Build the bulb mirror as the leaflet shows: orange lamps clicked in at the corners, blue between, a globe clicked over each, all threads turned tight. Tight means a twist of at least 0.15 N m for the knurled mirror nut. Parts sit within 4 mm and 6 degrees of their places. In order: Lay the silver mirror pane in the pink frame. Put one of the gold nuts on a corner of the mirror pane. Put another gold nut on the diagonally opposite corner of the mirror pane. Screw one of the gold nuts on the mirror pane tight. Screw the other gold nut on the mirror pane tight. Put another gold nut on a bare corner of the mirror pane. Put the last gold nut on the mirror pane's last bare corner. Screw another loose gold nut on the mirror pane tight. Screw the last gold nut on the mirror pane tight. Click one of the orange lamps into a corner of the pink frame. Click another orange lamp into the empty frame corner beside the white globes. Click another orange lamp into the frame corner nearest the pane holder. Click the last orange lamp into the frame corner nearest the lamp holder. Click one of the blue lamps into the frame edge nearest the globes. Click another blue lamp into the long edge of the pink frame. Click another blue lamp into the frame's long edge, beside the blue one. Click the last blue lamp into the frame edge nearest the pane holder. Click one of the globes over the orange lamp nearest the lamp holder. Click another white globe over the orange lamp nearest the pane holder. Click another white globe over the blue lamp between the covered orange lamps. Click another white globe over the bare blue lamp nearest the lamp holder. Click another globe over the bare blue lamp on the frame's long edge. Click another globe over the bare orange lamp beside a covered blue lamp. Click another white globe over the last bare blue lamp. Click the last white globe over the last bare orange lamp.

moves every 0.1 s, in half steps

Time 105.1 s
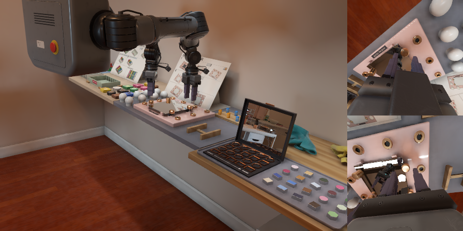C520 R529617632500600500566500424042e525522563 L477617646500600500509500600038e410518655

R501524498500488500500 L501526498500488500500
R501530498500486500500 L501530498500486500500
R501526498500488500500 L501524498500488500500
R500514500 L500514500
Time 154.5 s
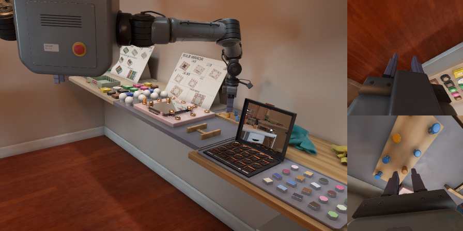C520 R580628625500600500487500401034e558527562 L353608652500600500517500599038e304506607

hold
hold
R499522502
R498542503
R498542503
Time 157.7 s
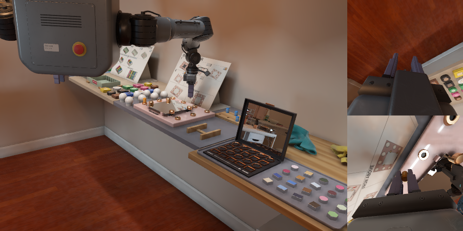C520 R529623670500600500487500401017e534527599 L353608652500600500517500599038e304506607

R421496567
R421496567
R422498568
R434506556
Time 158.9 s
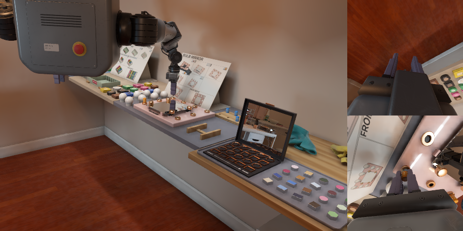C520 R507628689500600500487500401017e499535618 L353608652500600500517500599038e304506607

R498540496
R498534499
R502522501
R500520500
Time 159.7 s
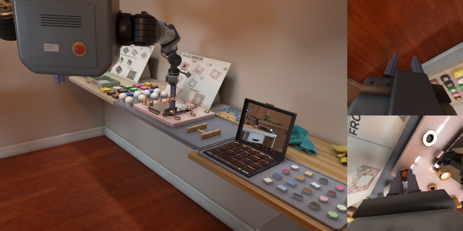C520 R506631688500600500487500401017e498538618 L353608652500600500517500599038e304506607

hold
hold
R500494500500500500513
hold
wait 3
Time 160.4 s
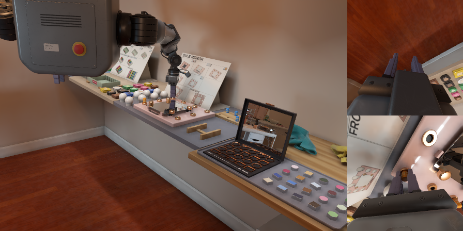C520 R506631688500600500487500401025e498538618 L353608652500600500517500599038e304506607

hold
R500486500500500500504
R500464500
R502436501
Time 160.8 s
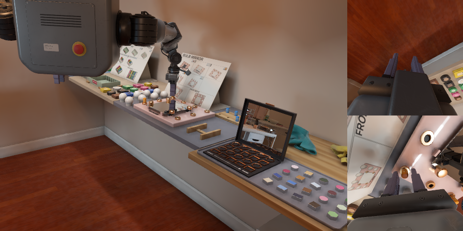C520 R506627688500600500487500401034e500535617 L353608651500600500517500599038e304506607

R503414499
R519416488
R544438470
R564464455
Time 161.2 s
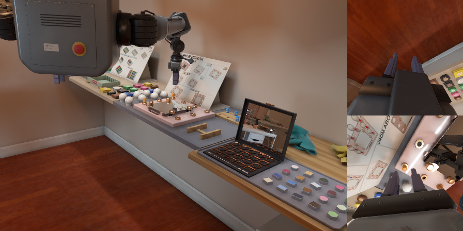C520 R511610685500600500487500401034e512523614 L353608652500600500517500599038e304506607

R578486447
R583498443
R584500441
R584500441e568492445
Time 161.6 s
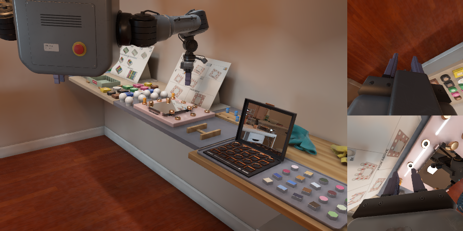C520 R529608673500600500487500401034e531520602 L353608652500600500517500599038e304506607

R585502444e557490448
R585500444
R586500442
R585500444
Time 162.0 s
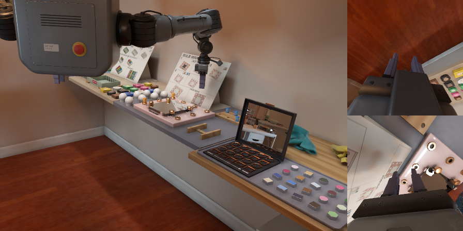C520 R548608660500600500487500401034e543519589 L353608652500600500517500599038e304506607

R583500443
R583500443
R585500444
R586500442
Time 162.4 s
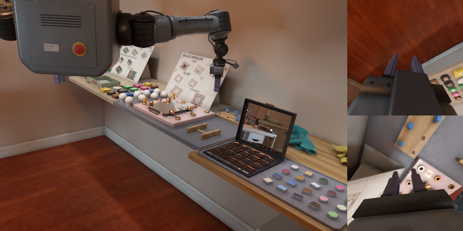C520 R567608647500600500487500401034e551520578 L353608652500600500517500599038e304506607

R586500442
R585500444
R584500445e512496472
R582508444
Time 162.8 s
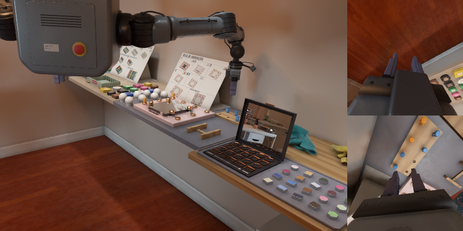C520 R586608634500600500487500401034e555520570 L353608652500600500517500599038e304507607

R581520446
R566544456
R542572472
R521580485
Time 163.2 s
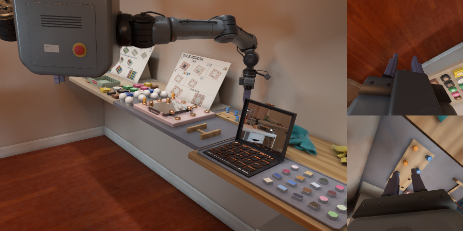C520 R600618624500600500487500401034e555525569 L353608652500600500517500599038e304507607

R506568494
R500544500
hold
R502502501
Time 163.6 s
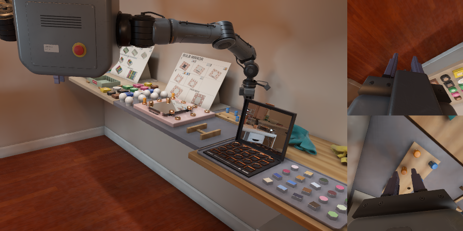C520 R601628623500600500487500401034e554530571 L353608652500600500517500599038e304507607

hold
hold
R498522503
R497540505
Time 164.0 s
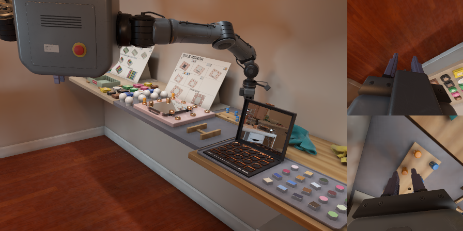C520 R601630623500600500487500401034e554531572 L353608652500600500517500599038e304507607

R495540504
R501530503
R502516501
hold
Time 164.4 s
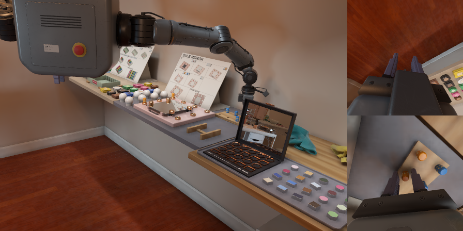C520 R601637624500600500487500401034e552535575 L353608652500600500517500599038e304507607

hold
R500500500500500500466
hold
hold
hold
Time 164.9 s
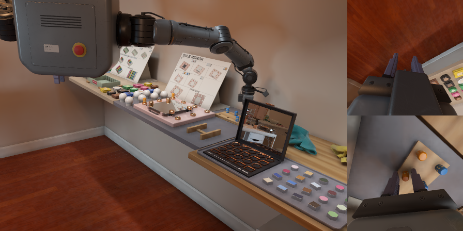C520 R601637624500600500487500401029e552535575 L353608652500600500517500599038e304507607

hold
hold
R500496500
R498476499
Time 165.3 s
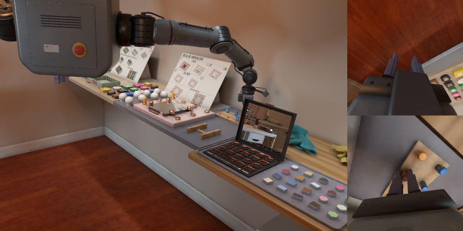C520 R601636624500600500487500401017e552535575 L353608652500600500517500599038e304507607

R495456497
R472446492
R444448485
R422468479
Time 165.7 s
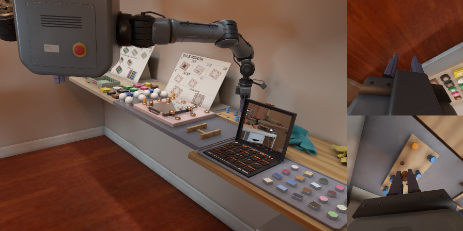C520 R594625622501600500487501401017e558528564 L353608652500600500517500599038e304507607

R408490475
R403498475
R403498475
R405496476
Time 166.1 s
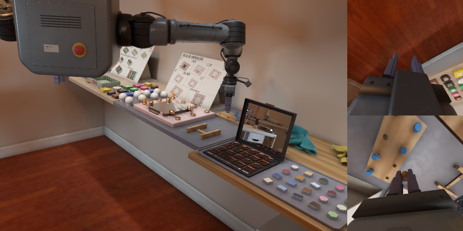C520 R573624617501600500487500401017e561528550 L353608652500600500517500599038e304507607

R404496473
R404498473
R404500473
R403498475
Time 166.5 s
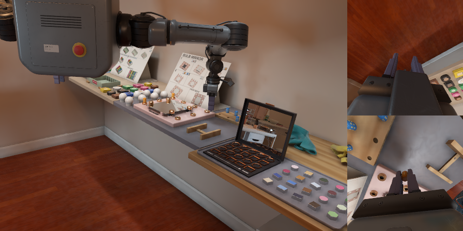C520 R552623611501600500487501401017e562528544 L353608652500600500517500599038e304507607

R403498475
R405498476
R405496476
R406500474e497494524
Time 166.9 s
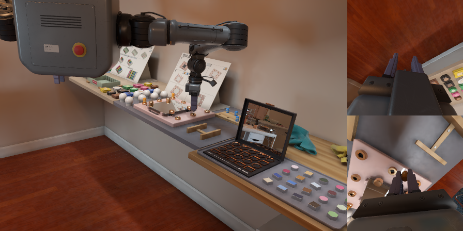C520 R533622606501600500487500401017e562529545 L353608652500600500517500599038e304507607

R410504474499500502500e496492537
R431512482e495494536
R455518489
R478512494
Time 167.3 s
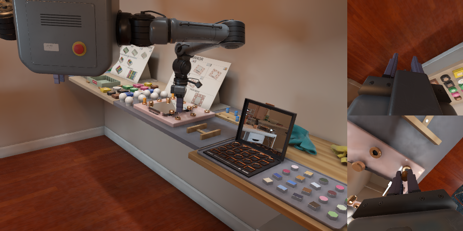C520 R516624602500600500487500401017e561527553 L353608652500600500517500599038e304506607

hold
R500500500
hold
R500502500
R501514498
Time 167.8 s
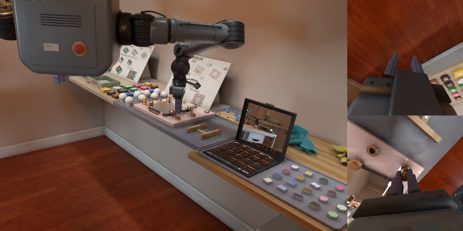C520 R514625601500600500487500401017e560528553 L353608652500600500517500599038e304506607

R501526498
R501528498
R502524501
R500524500
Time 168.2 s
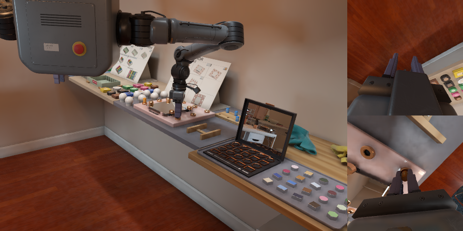C520 R514631601500600500487500401017e560529555 L353608652500600500517500599038e304506607

R500524500
R502524501
hold
R500508500
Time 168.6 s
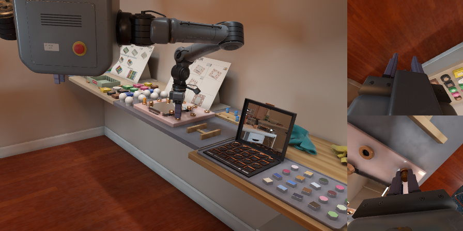C520 R514631601500600500487500401017e560529555 L353609652500600500517500599038e304506607

R500496500
R502492501
hold
hold
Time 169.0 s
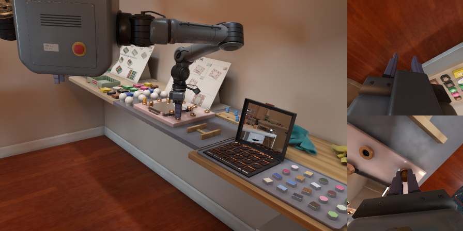C520 R514631601500600500487500401017e560529554 L353608651500600500517500599038e304506607

hold
R502492501500500500513
hold
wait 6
R500496500
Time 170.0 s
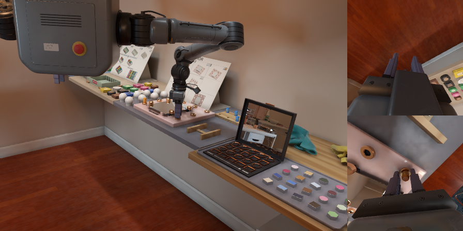C520 R514630601500600500487500401030e560529554 L353608652500600500517500599038e304506607

hold
R499498497500500500504
R504474500
R515454502
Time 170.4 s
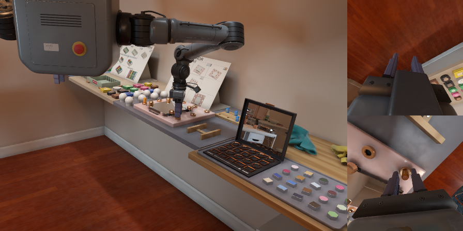C520 R514628601500600500487500401034e560529553 L353608652500600500517500599038e304506607

R546456504500494500500
R577468508500490500500
R596482511498488499500
R605496512498488499500
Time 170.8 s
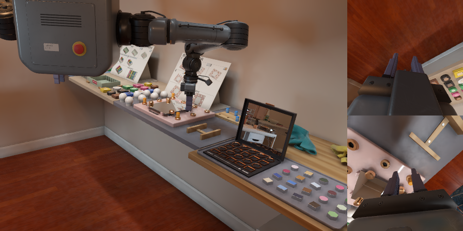C520 R530621603500600500493500400034e562528542 L353608651500600500517500599038e304506607

R604500513500488500500
R605500512500488500500
R607500513501486498500
R607500513501486498500
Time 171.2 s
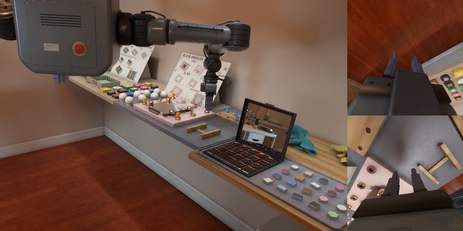C520 R553621605500600500503500400034e562528537 L353608652500600500517500599038e304506607

R607500513500488500500
R607500513500488500500
R604500513501488498500
R604500513501488498500
